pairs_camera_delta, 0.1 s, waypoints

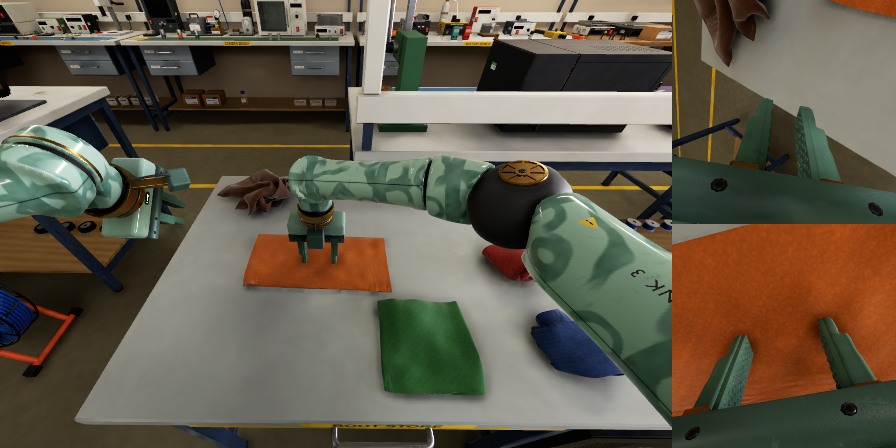R -38 75 582, 0 73 68, 100 2 -2, 56. L -292 -21 468, 0 15 99, 0 99 -15, 20. Base. Head 0 43. Camera 1267, 0 -73 -68

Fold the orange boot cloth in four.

R: position x=+0 y=+3 z=+2 | L: position x=+0 y=+0 z=+0 rotation rx=+0.0 ry=+0.4 rz=+0.1 | base forward=+0 left=+0 turn_left=+0.0
